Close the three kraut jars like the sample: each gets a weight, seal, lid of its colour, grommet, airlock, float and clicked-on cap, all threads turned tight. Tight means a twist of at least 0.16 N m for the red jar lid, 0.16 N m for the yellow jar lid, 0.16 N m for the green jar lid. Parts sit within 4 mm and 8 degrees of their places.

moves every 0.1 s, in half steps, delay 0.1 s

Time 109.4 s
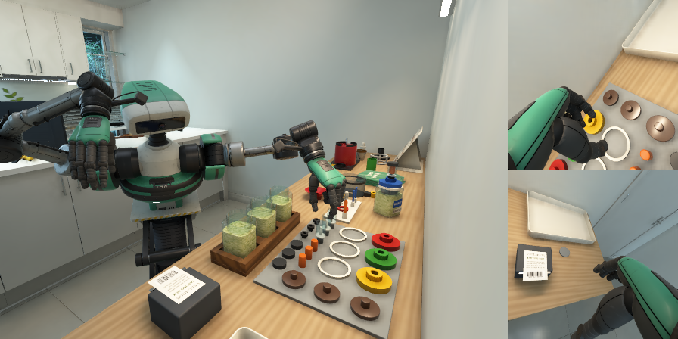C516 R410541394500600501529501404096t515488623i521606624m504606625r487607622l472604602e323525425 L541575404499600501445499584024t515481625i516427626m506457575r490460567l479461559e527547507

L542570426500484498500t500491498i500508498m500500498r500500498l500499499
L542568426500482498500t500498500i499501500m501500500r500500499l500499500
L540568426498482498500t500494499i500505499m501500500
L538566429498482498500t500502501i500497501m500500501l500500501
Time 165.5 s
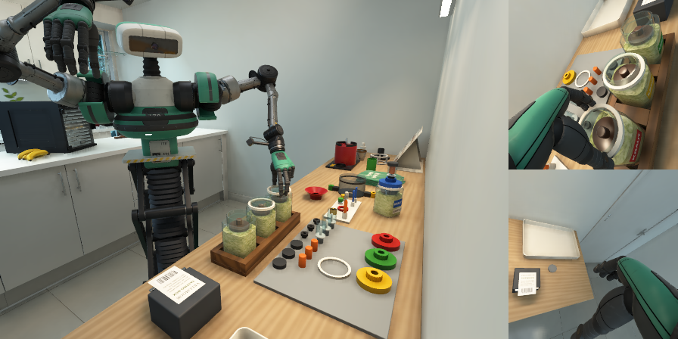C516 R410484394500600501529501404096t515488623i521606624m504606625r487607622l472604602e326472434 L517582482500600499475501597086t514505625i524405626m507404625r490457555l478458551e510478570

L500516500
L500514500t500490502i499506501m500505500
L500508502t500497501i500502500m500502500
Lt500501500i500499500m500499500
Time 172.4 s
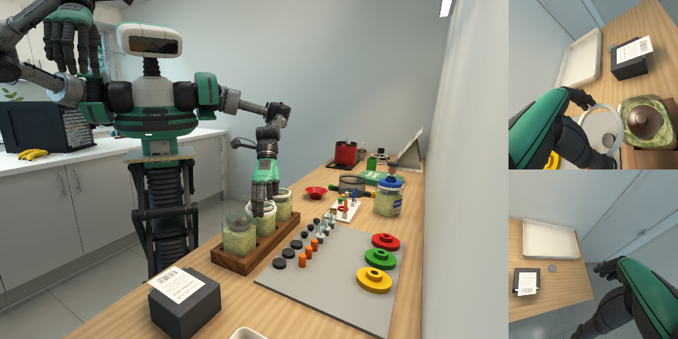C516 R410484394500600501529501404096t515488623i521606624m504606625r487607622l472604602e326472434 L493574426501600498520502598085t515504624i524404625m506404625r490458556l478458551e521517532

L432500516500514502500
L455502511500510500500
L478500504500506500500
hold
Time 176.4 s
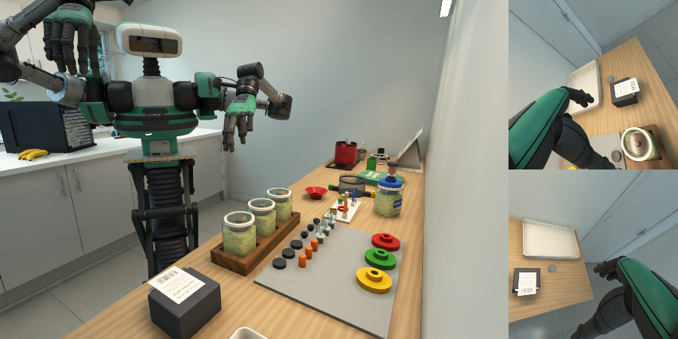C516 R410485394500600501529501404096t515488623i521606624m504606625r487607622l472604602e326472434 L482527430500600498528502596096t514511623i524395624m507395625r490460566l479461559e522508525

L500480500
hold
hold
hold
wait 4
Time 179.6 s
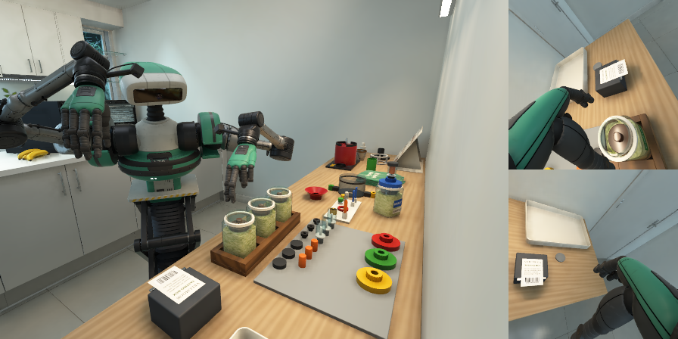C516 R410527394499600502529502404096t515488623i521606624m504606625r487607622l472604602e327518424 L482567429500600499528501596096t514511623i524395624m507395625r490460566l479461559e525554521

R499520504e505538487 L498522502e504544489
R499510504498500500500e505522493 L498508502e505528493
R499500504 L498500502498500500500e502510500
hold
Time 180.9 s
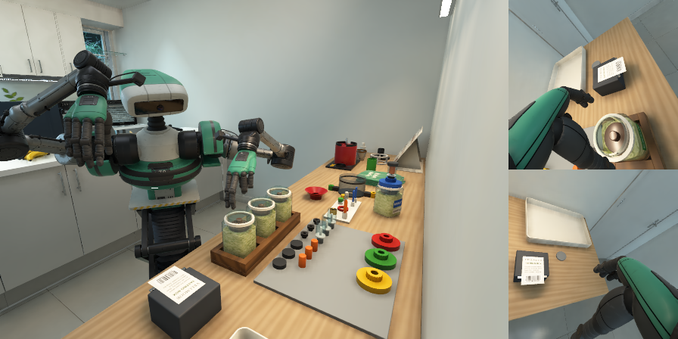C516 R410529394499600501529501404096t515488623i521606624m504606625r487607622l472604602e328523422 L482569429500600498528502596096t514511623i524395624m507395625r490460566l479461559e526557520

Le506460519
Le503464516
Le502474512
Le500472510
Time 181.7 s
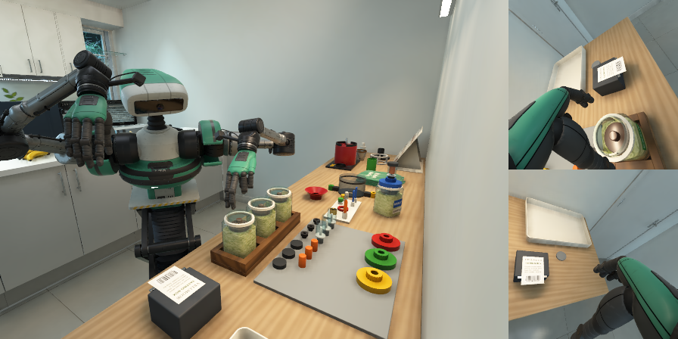C516 R410529394499600501529501404096t515488623i521606624m504606625r487607622l472604602e328523422 L481569429500600499528501596096t514511623i524395624m507395625r490460566l479461559e527546525

hold
hold
hold
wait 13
L518504498500494500500t501491501i500508501m500505500
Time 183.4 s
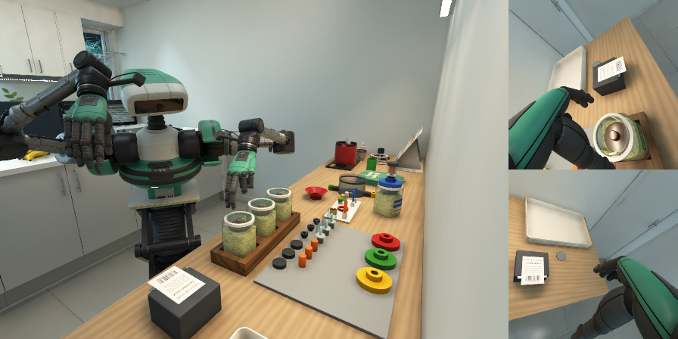C516 R410529394499600501529501404096t515488623i521606624m504606625r487607622l472604602e328523422 L482570430500600498528502596096t514511623i524395624m507395625r490460566l479461559e527546525

L538512496500488500500t501485501i500514501m500511500
L564520495500480500500t500484501i500514501m500513500
L587526494500474500500t500486500i500512500m500512500
L596530492500472500500t500493500i500505500m500512500
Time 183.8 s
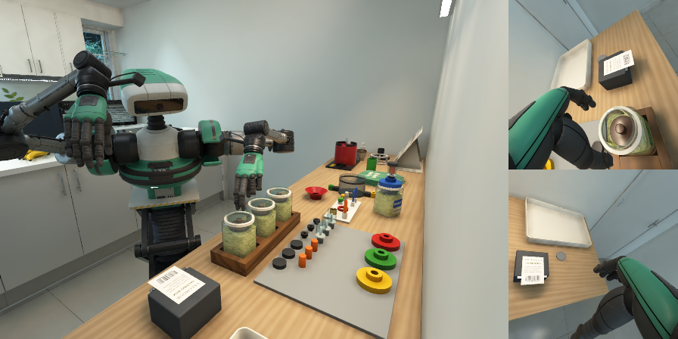C516 R410529394499600501529501404096t515488623i521606624m504606625r487607622l472604602e328523422 L492573428500600499517501598073t515496624i523410626m507407625r490460566l479461559e526545531

L602532491500470500500t500495500i500504500m500505500
L604532491500468500500i500504500m500505500
L605532493500468500500t500496500i500501500m500501500
L602532491500468500500t500492500i500503500m500503500r500500498l500500499
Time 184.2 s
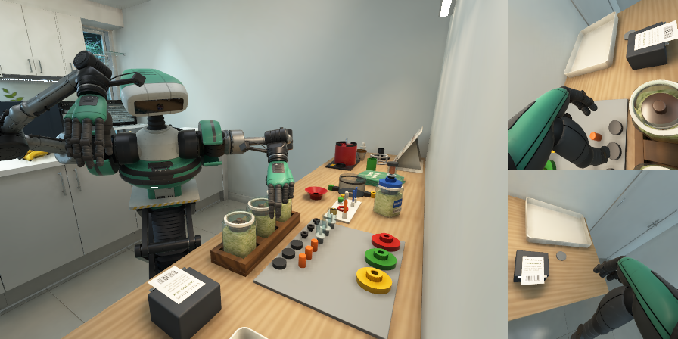C516 R410529394499600501529501404096t515488623i521606624m504606625r487607622l472604602e328523422 L514580426499600499495501600059t515490624i523416625m506415625r490460566l479461559e526544534

L602532491500468498500t500499500i500501500m500501500r499500500l500500501
L602532491500468498500t500496500i500504500m500504500l500500499
L602532491500470498500t500504500i500501500m500501500r500500501l500500501
L602532491500470500500
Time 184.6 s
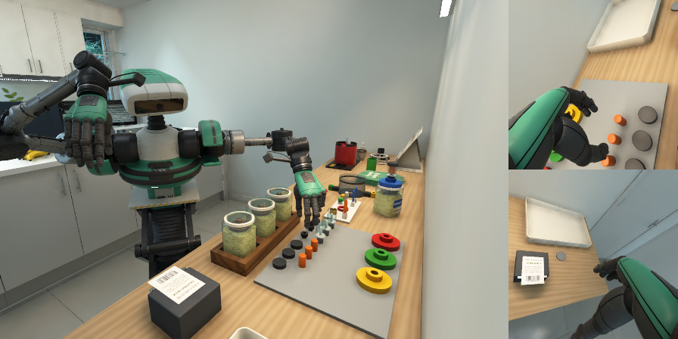C516 R410529394499600501529501404096t515488623i521606624m504606625r487607622l472604602e328523422 L536587424500600499471501596052t515485624i523418625m506418625r490460565l478461559e526546533

L602532491500468500500
L602532489500468498500
L602532489500468498500e503516463
L602532489502468498500e502516451
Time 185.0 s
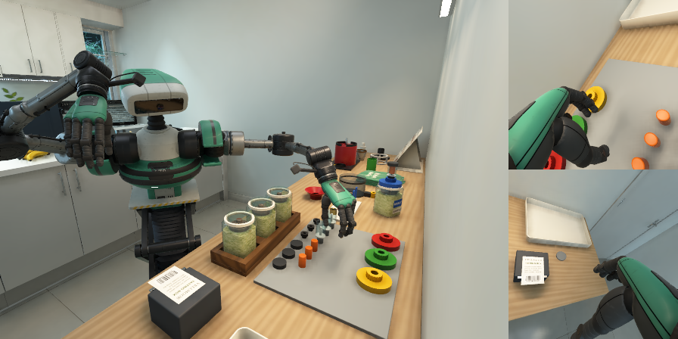C516 R410529394499600500529501404096t515488623i521606624m504606625r487607622l472604602e328523422 L558594422499600499450500587055t515488624i523418625m506418625r490460566l478461560e527550526

L602528489500468498500e500514449
L596528490500470498500e496518444
L586524490500474498500e494518442
L562520493500480500500
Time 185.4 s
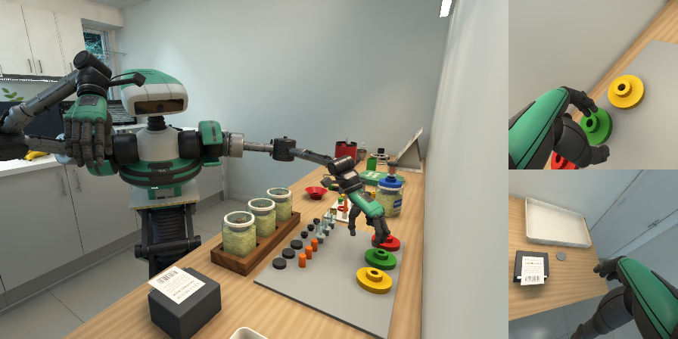C516 R410529394499600500529501404096t515488623i521606624m504606625r487607622l472604602e328523422 L580601420500600500432500573056t515488624i523418625m506418625r490460566l478461560e526553513

L540512494500488498500
L518502496500494498500
hold
L500498500
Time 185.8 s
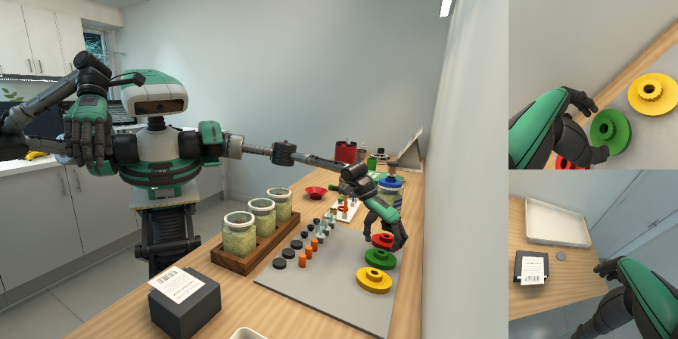C516 R410529394499600501529501404096t515488623i521606624m504606625r487607622l472604602e328523422 L587603420500600500426499568056t515488624i523418625m506418625r490460566l478461560e525554509

hold
hold
L499508496
L499518494
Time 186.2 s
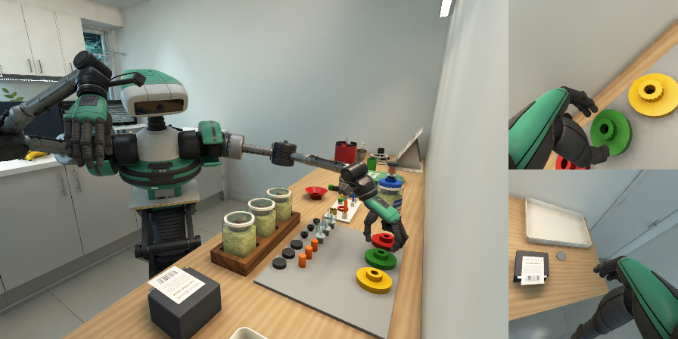C516 R410530394499600501529501404096t515488623i521606624m504606625r487607622l472604602e328523422 L587604419500600500426500568056t515488624i523418625m506418625r490460566l478461560e525554509

L499524494
L500524498
L500522498
L500518500
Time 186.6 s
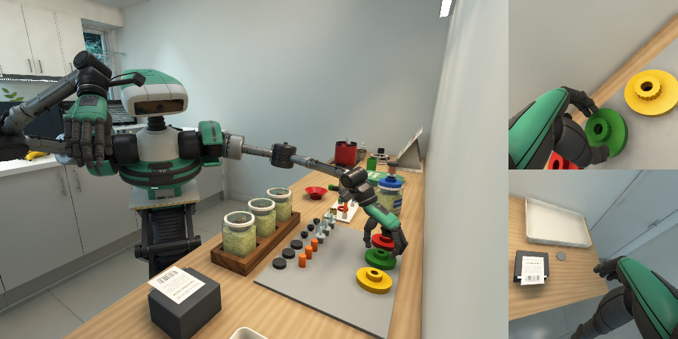C516 R410530394499600501529501404096t515488623i521606624m504606625r487607622l472604602e328523422 L587609419500600500426500568056t515488624i523418625m506418625r490460566l478461560e525556507

L500510500
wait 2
Lt500497500i500503500m500503500
Lt500491500i500508500m500508500
Lt500488500i500512500m500512500
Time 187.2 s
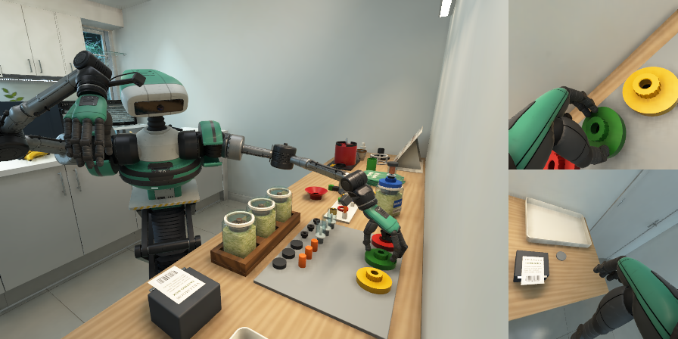C516 R410529394499600501529501404096t515488623i521606624m504606625r487607622l472604602e328523422 L587611418500600500426500568053t515487624i523420625m506419625r490460566l478461560e525557507

Lt500489500i500512500m500512500
Lt500498500i500502500m500501500
Lt501488497i500505498m500505498r500500498l501500498
Lt502476493i499510497m499510496r500500497
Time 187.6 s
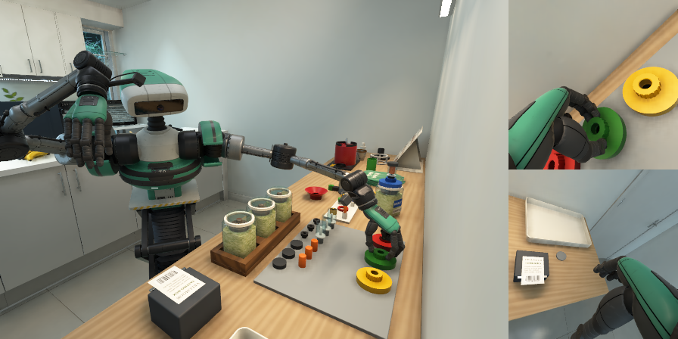C516 R410530394499600501529501404096t515488623i521606624m504606625r487607622l472604602e328523422 L587611418500600500426500568035t515479624i524429626m506428625r490460566l478461560e525557507

Lt503471491i498514496m499514495l501500497
L500496500t502474491i498514496r500500497l501500497
L500480500t502473491i498516496m500516495r500500497
L496462501t502473491r500500497l500500498
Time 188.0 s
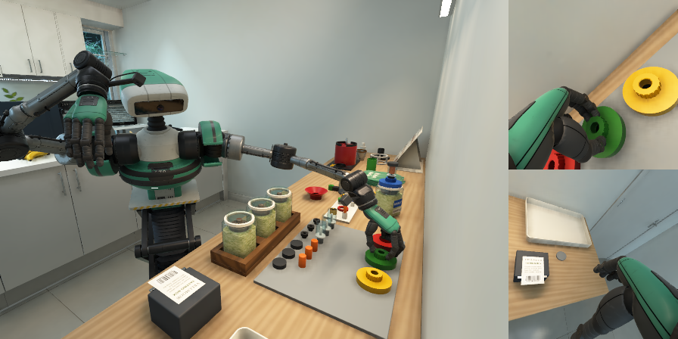C516 R410530394499600501529501404096t515488623i521606624m504606625r487607622l472604602e328523422 L587610418500600500426500568030t516474624i524430625m505429625r490460562l479461556e525556507

L480442504500496500500r500500497l500500498
L458432505500490500500m500515495l500500498
L430438506500482500500t501474491i498514496m500513495r500499497l500499498
L410454508500476500500t501475492i498513496l500499498
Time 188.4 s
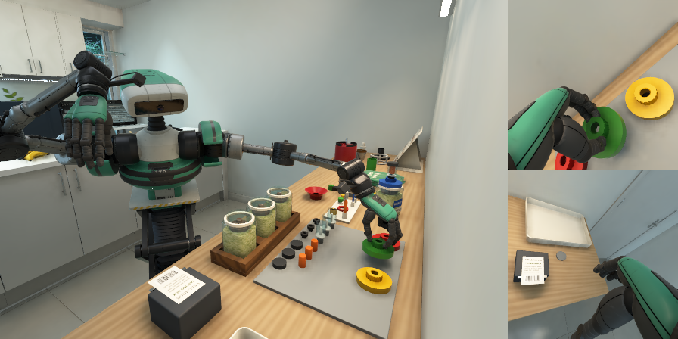C516 R410529394499600501529501404096t515488623i521606624m504606625r487607622l472604602e328523422 L581598419500600500423500564029t516475624i524431625m506430625r490460559l479461554e526552513

L400462510500474500500t501476493i498513497m500512496
L398464509500474502500t501477493i498512497r499499499l500499499
L396464509500474502500l500499499
L396462509500474502500t501478493e501488494
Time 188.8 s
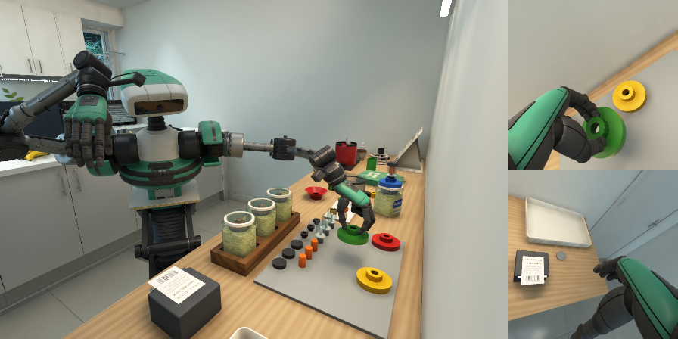C516 R410530394499600501529501404096t515488623i521606624m504606625r487607622l472604602e328523422 L560589421501600500412501548030t515475624i524431625m506430625r490459557l478459552e527551519

L398462509500474502500t501478494i499511497m500511496r500499499l500499499
L398462509502476502500t501479494
L395464507502476502500r500499499
L399464507500474502500
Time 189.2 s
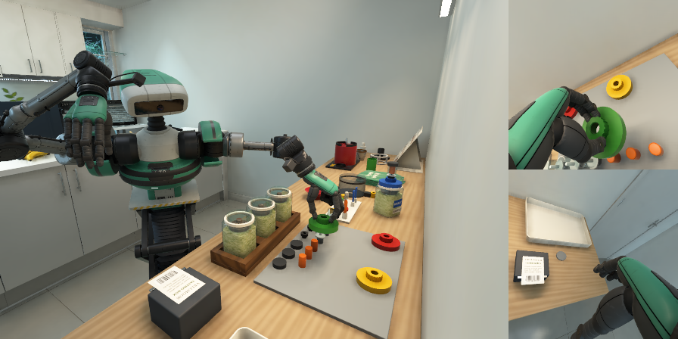C516 R410529394499600501529501404096t515488623i521606624m504606625r487607622l472604602e328523422 L539581424501600500405501531030t515476624i524431625m506430625r490458556l478458551e526549514

L414470508500478502500
L430474506502484502500t501477493i498511497
L438478505502486502500e495482466
L437480503500486502500e494444471
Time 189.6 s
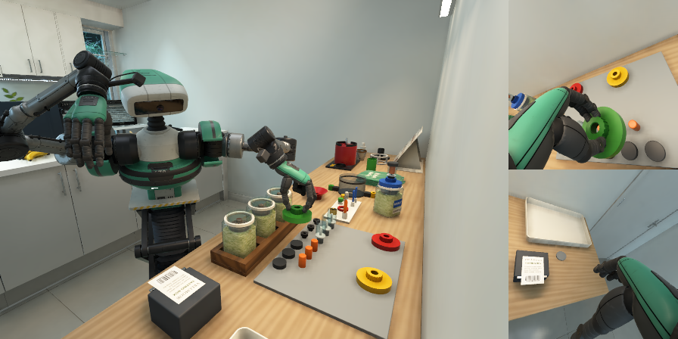C516 R410530394499600501529501404096t515488623i521606624m504606625r487607622l472604602e328523422 L522575425501600499401501516030t515475624i524431625m506430625r490457556l478458551e525548506

L435478503500484502500e493422477
L436478507500484502500e486414474
L430478506500482502500
L414480508500478502500e468410462
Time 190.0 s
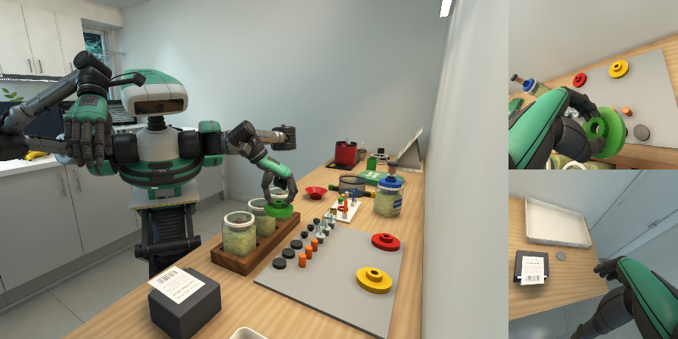C516 R409530394499600501529501404096t515488623i521606624m504606625r487607622l472604602e328523422 L508571426500600499400500504030t515475624i524431625m506430625r490457556l478458551e523532501

L402484510502476502500e457408452
L404488510500476500500e455426452
L416498507500480500500e458448456
L440502504500486502500e463458467
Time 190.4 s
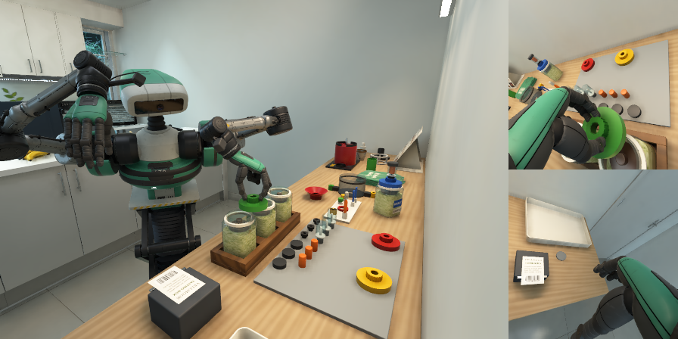C516 R409530394499600501529501404096t515488623i521606624m504606625r487607622l472604602e328523422 L488569429501600499401501487030t515475624i524431625m506430625r490457556l478458551e514516491

L464500503500492502500e476472483
Le488486492
L496500501t502476493i498512497m500512496
hold
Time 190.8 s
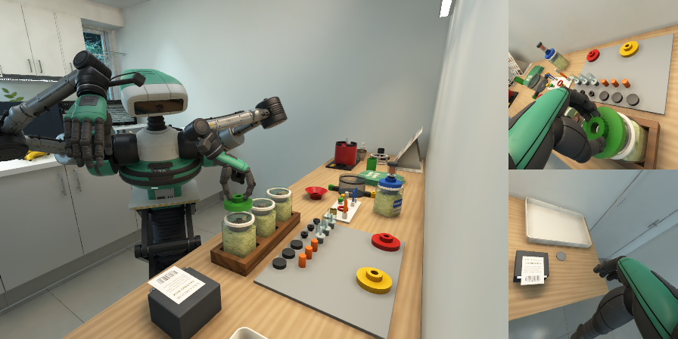C516 R410529394499600501529501404096t515488623i521606624m504606625r487607622l472604602e328523422 L482569429501600500402501481030t515475624i524431625m506430625r490457556l478458551e511512489

hold
L502512498e496494501
L504526497e492488500
L504530497e494490499
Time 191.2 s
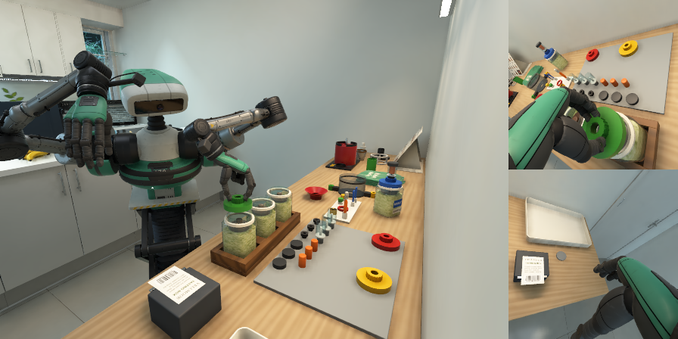C516 R410530394499600501529501404096t515488623i521606624m504606625r487607622l472604602e328523422 L482571429500600500402500482030t515475624i523431625m506430625r490457556l478458551e510511489

L502526498e493494495
L500524500e495494497
L500518500e495496497
L500508500e496494499
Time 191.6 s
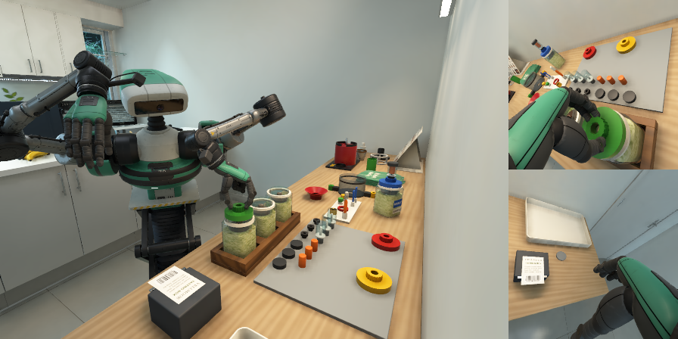C516 R410529394499600501529501404096t515488623i521606624m504606625r487607622l472604602e328523422 L482577429500600500402500482030t515475624i523431625m506430625r490457556l478458551e509509489

hold
L500506500
hold
L500504500500504502500
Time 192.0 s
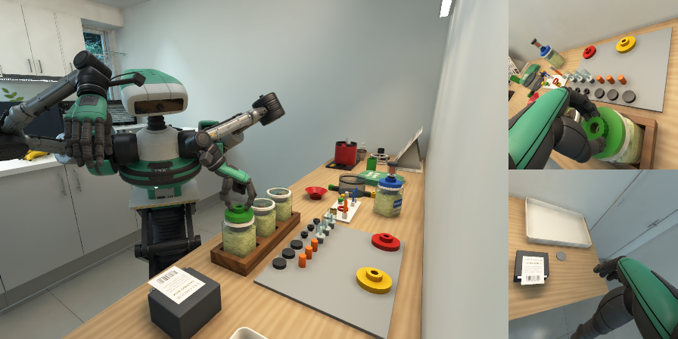C516 R409529394499600501529501404096t515488623i521606624m504606625r487607622l472604602e328523422 L482577428501600500402500482030t515475624i523431625m506430625r490457556l478458551e508509489

L500504500502522502500
L500506500502546500500
L500506500500574500500
L500506500500592500500e546524572
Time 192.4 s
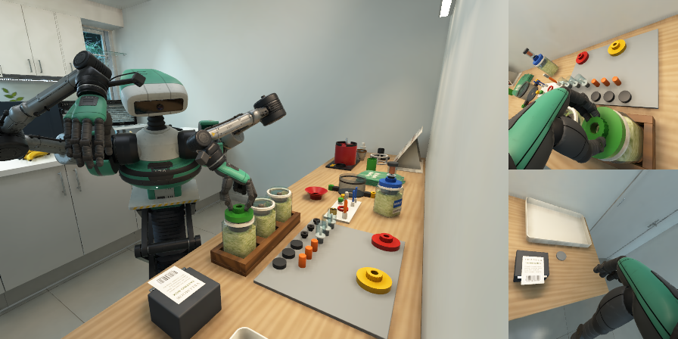C516 R409530394499600501529501404096t515488623i521606624m504606625r487607622l472604602e328523422 L482577428500600500400500505030t515475624i523431625m506430625r490457556l478458551e513511494

L500506500500602500500e554552583
L502506500500604500500
L502506500500602500500
L500508500500602500500
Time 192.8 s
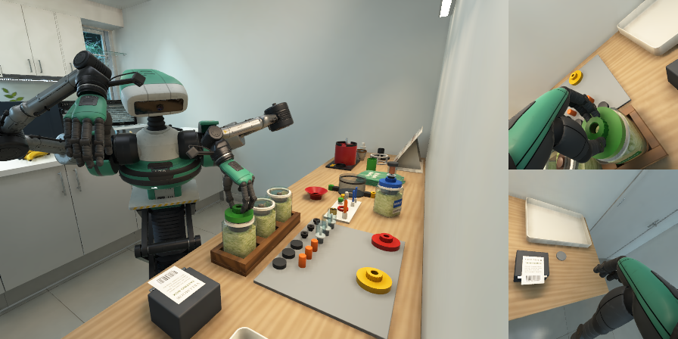C516 R409529395500600501529501404096t515488623i521606624m504606625r487607622l472604602e328523422 L482577429500600500429500571030t515476624i523432625m506431625r490457556l478458551e523523513

L502508500500604500500
L502508500500604500500
L502508500500602500500
L504508497500602500500
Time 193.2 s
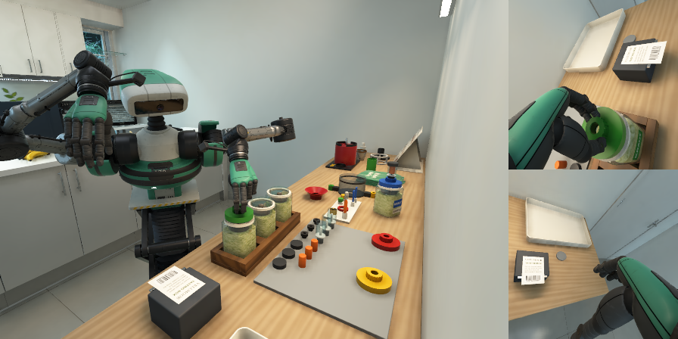C516 R409529395500600500529501404096t515488623i521606624m504606625r487607622l472604602e328523422 L482577429500600501497499600030t515476624i523432625m506431625r490457556l478458551e526536527

L504508497500602500500
L504508497500602500500
L502508498500604502500
L502508498500604502500t499476492i499511497m500510496e496474442
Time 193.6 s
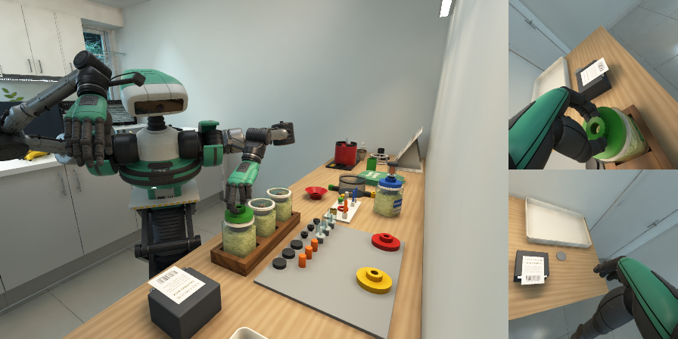C516 R409529395499600500529501404096t515488623i521606624m504606625r487607622l472604602e328523422 L482577429501600501565499576030t517476624i523432625m506431625r490457556l478458551e526535523

L502506498500602502500
L501506496500602500500
L501506496500604500500t498474492i498512497
L501506496500604500500t498472491i498513496m500511496e475480409
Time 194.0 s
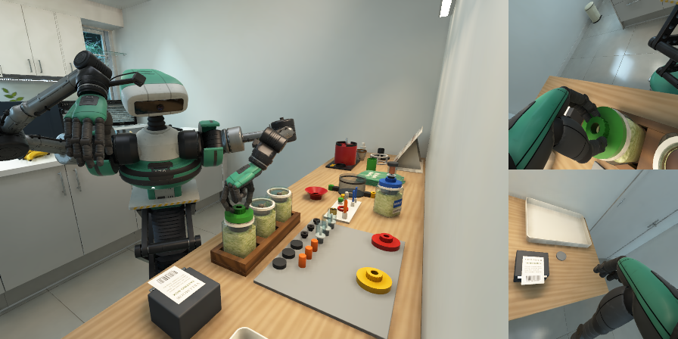C516 R410529395499600500529501404096t515488623i521606624m504606625r487607622l472604602e328523422 L482577429501600500599499511030t517476624i524432625m506431624r490457556l478458551e524531507

L499506496500604500500m500512496
L499506496502600500500
L499506496502588500500e465488432
L499504496500572500500
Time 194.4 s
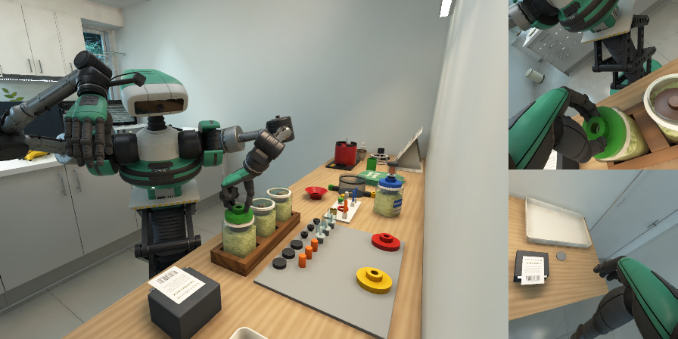C516 R410529394499600500529501404096t515488623i521606624m504606625r487607622l472604602e328523422 L482577429500600500581500442029t516476624i524432625m506431624r490457556l478458551e518528490

L500504498500552500500e479490468
L500506498502532500500t499479494i499510498m500509497
L498504498t499493498i500503499m500503499
Lt500501500i500499500m500499500
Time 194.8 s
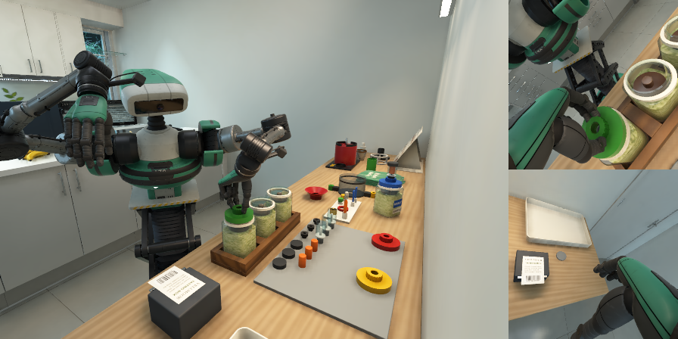C516 R410529394499600500529501404096t515488623i521606624m504606625r487607622l472604602e328523422 L483577429500600500558500419030t516476624i524431625m506431625r490457556l478458551e515526485

Lt500501500m500499500
L498502498498496500500t499502500i499498500m500498500
L500502498498486500500t499502500i499498500m500498500
L500500498500474500500t499506500i499495500m500495500r500501502l500501501
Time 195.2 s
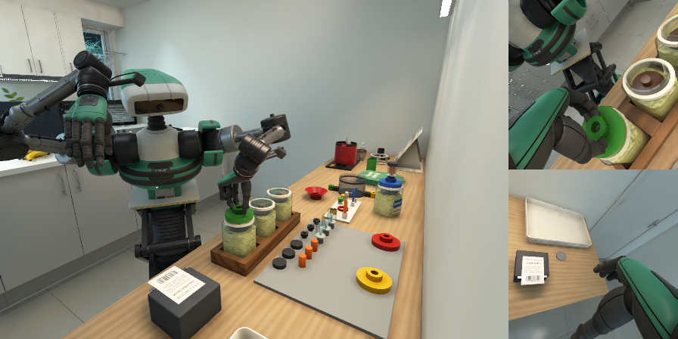C516 R409529394499600501529501404096t515488623i521606624m504606625r487607622l472604602e328523422 L482578429500600500560500420035t516478624i524428625m506429625r490457556l478458551e515526486

L500500500500454500500t500508500i500491500m500492500r500503503e514500528
L500500502500434500500t500507500r500502506l501502505
L500498502500416500500i500495500r500501504l501501503
L500500502498404502500i500499500r500500503l501501506e533512579
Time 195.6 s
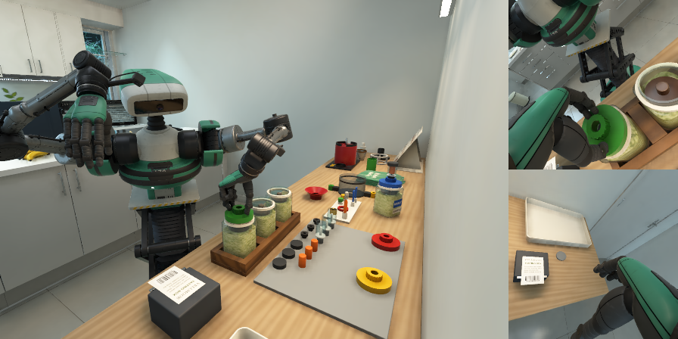C516 R409529394499600501529501404096t515488623i521606624m504606625r487607622l472604602e328523422 L482578428501600500582499443049t516485624i524420625m506421625r490460559l478459553e518527491

L502500502498400502500r500500502
L500498502498398500500r500500502l500501504
L498500500500398500500r500500502l500500502
L500500500498398500500r500500502e511522583
